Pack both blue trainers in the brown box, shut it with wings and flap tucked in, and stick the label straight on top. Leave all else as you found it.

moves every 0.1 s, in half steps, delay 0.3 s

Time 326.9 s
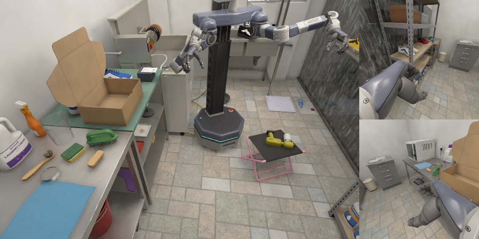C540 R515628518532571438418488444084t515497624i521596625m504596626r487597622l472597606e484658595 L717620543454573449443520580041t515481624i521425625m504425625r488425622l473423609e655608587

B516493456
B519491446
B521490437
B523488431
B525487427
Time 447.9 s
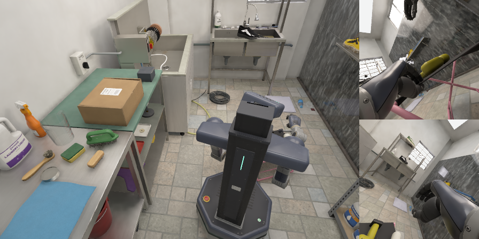C540 R687751535516570570516428568032t515523624i521570626m504570625r488571621l473573609e649791438 L651832557582550527452587488003t515460622i520443625m503442625r488445621l473444609e556788493

L477490503
L479490502
L481492502
hold
hold
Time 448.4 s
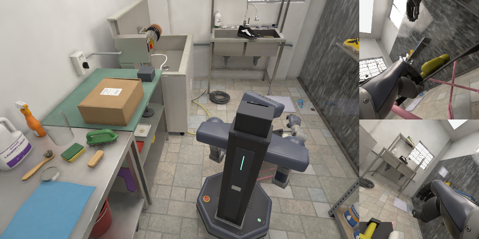C540 R687751535516570570516428568032t515523624i521570626m504570625r488571621l473573609e649791438 L646830557582550527452587488002t515460623i520444624m503442625r488446621l473444609e552790490

L498496501
hold
L494496501
L483498501
L468496503
L460496502
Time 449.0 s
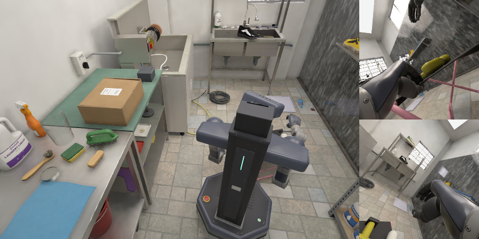C540 R687751535516570570516428568032t515523624i521570626m504570625r488571621l473573609e649791438 L644830557582550527452587488002t515460623i520444624m503443625r488446621l473444609e550790489

L458496503t501477490i500512495m501508497r500506497
L458498503
L456498504
L455498502
L457498501
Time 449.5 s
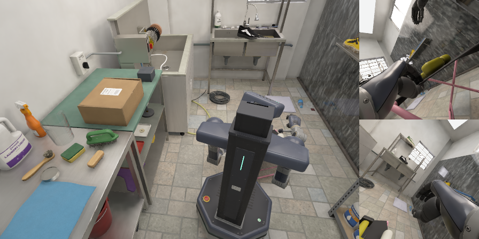C540 R687751535516570570516428568032t515523624i521570626m504570625r488571621l473573609e649791438 L635830558582550527452587488002t515461623i521444624m504443625r487446621l473444609e547791486

L458496503
L457496501497502503500
L456496504
L458498503
L457498501
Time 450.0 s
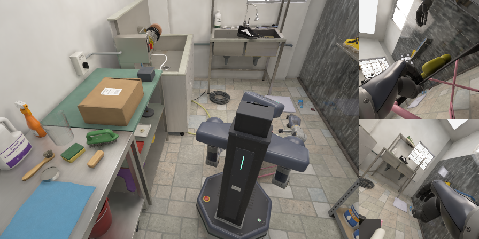C540 R687751535516570570516428568032t515523624i521570626m504570625r488571621l473573609e649791438 L624830558583549527452587488002t515461623i521444624m504443625r487446621l473444609e544792483

L457498501498500505500
L458496503
L458496503
L456498504
L460500502
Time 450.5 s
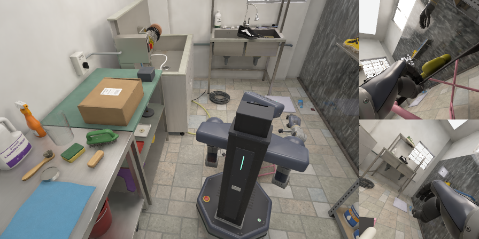C540 R687751535517570570516428568032t515523624i521570626m504570625r488571621l473573609e649791438 L612830559583549527452587489002t515461623i521444624m504443625r487446621l473444609e542792481

L470506502
L483510501
L492506501
hold
L500500500
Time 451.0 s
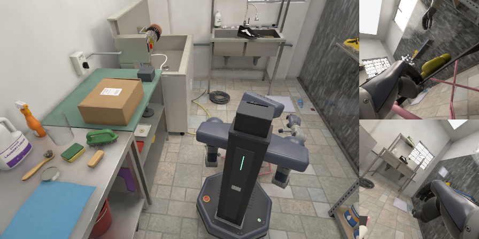C540 R687751535517570570516428568032t515523624i521570626m504570625r488571621l473573609e649791438 L603831559583549527452587489003t515461623i521444624m504443625r487446621l473444609e542792481

hold
L500502500t501482493i499508496m500506497r501504498
Lt500494498i500503499m500502499r500502499
Lt500501500i500499500m500499500r500499500l500499500
Lt500502500i500498500m500498500r500497500l500497500
Lt500502500i500497500m500496500r500496500l500496500
Lt500503499i500496500m500495500r500495500l500495500
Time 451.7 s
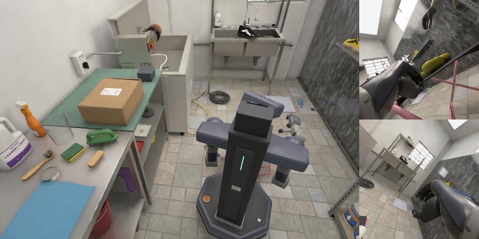C540 R687751535517570570516428568032t515523624i521570626m504570625r488571621l473573609e649791438 L602832560583549527452587489004t515462623i521444624m504443625r487446621l473444609e542792481

Lt500505501i500493501m500494501r500491501l500493500
Lt500506501l500493500
L497500499t500507501i500494501m500495500r500492501l500492500
L482498494t500509501i500492501m500492500r500491500l500491500
L466494491l500492500
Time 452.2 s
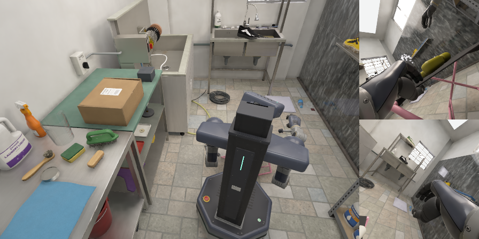C540 R687751535517570570516428568032t515523624i521570626m504570625r488571621l473573609e649791438 L602832560582551526450586488014t515467623i521439624m504437625r487440621l473438609e542792481

L451486486i500495500
L446476486t500502500
L459450489
L476424495
L488410497
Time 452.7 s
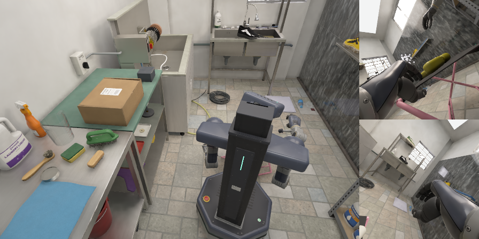C540 R687751535517570570516428568032t515523624i521570626m504570625r488571621l473573609e649791438 L595831558582551526450586488034t515478625i521429626m504428625r487428621l473426609e541793478

L492408497
L492408497
L493412499
L493430499
L495450498
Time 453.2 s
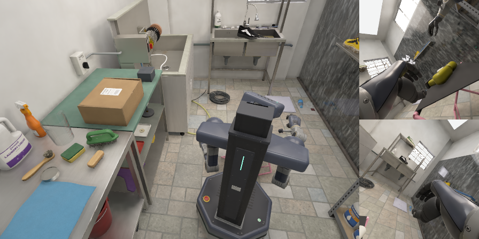C540 R687751535517570570516428568032t515523624i521570626m504570625r488571621l473573609e649791438 L589811556581552526450585487035t515478624i521428625m504428625r487428621l473425609e541793470

L499474498
L500492500
hold
hold
hold
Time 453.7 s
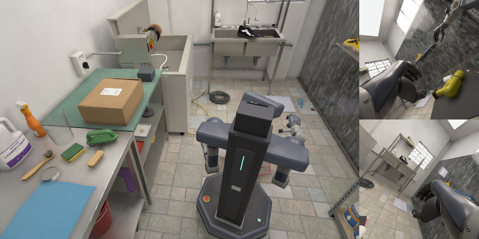C540 R687751535517570570516428568032t515523624i521570626m504570625r488571621l473573609e649791438 L587795556581552526450586487035t515478624i521428625m504428625r487428621l473425609e541793468

hold
hold
hold
hold
hold
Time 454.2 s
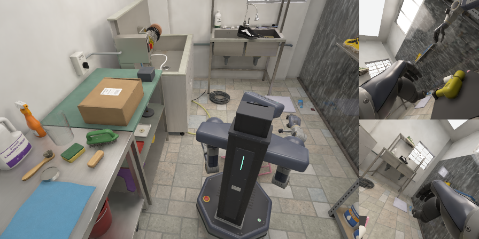C540 R687751535517570570516428568032t515523624i521570626m504570625r488571621l473573609e649791438 L587795556582551526450586487035t515478624i521428625m504428625r487428621l473425609e541793468

hold
hold
hold
hold
hold
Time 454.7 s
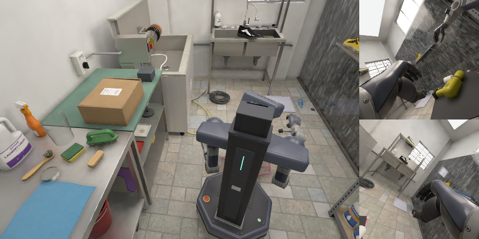C540 R687751535517570570516428568032t515523624i521570626m504570625r488571621l473573609e649791438 L587795556582551526450586487035t515478624i521428625m504428625r487428621l473425609e541793468

done
